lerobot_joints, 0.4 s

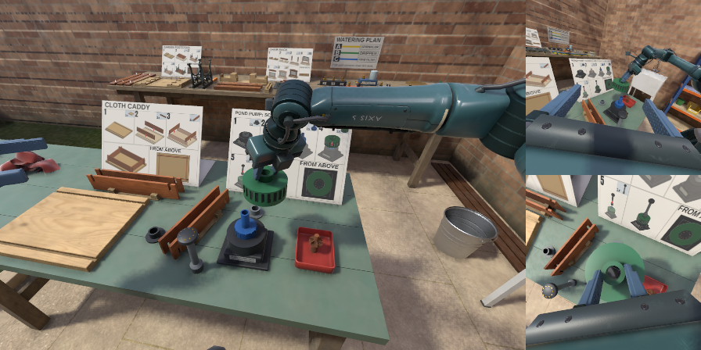R joints 105 35 -100 101 -99 70 53, 541 -104 1034, 42 12 -90, 27 -96 0, 39. L joints 35 53 -3 82 -49 82 -60, 504 316 1142, 28 -96 -7, -96 -29 2, 110. Torso joints 396. Base. Camera 115 -16 1339, 80 -15 -59, -19 -98 0
{"right_j1.pos": 105.0, "right_j2.pos": 35.0, "right_j3.pos": -100.0, "right_j4.pos": 101.0, "right_j5.pos": -98.9, "right_j6.pos": 70.0, "right_j7.pos": 52.9, "right_grip.pos": 35, "left_j1.pos": 35.5, "left_j2.pos": 52.6, "left_j3.pos": -3.2, "left_j4.pos": 81.7, "left_j5.pos": -48.8, "left_j6.pos": 82.0, "left_j7.pos": -60.2, "left_grip.pos": 100, "t1.pos": 395.7, "forward.pos": 0.0, "left.pos": 0.0, "turn_left.pos": 0.0}

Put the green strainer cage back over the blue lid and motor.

{"right_j1.pos": 105.3, "right_j2.pos": 29.0, "right_j3.pos": -100.1, "right_j4.pos": 104.6, "right_j5.pos": -99.6, "right_j6.pos": 69.5, "right_j7.pos": 57.6, "right_grip.pos": 22, "left_j1.pos": 35.5, "left_j2.pos": 52.6, "left_j3.pos": -3.2, "left_j4.pos": 81.7, "left_j5.pos": -48.8, "left_j6.pos": 82.0, "left_j7.pos": -60.1, "left_grip.pos": 100, "t1.pos": 395.2, "forward.pos": 0.0, "left.pos": 0.0, "turn_left.pos": 0.0}
